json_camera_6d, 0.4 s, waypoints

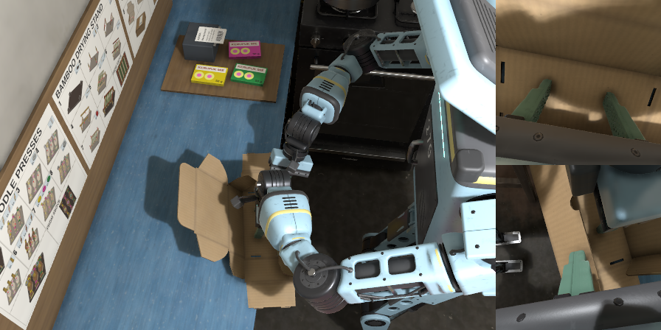R 91 74 1391, -27 82 50, -96 -19 -22, 0. L 30 161 1376, -17 55 82, 1 -83 56, 72. Base. Camera 2048, -1 -56 -83
{"right": {"position": [0.091, 0.074, 1.391], "rotation": [0.089, 0.534, -0.841, -0.958, -0.185, -0.219], "gripper": 0.000}, "left": {"position": [0.030, 0.161, 1.376], "rotation": [-0.985, -0.101, -0.138, 0.007, -0.830, 0.557], "gripper": 0.072}, "base": [0.000, 0.000, 0.000]}

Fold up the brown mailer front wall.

{"right": {"position": [0.131, 0.054, 1.402], "rotation": [0.084, 0.634, -0.769, -0.941, -0.204, -0.271], "gripper": 0.000}, "left": {"position": [0.031, 0.172, 1.385], "rotation": [-0.986, -0.100, -0.131, 0.010, -0.828, 0.561], "gripper": 0.072}, "base": [0.000, 0.000, 0.000]}
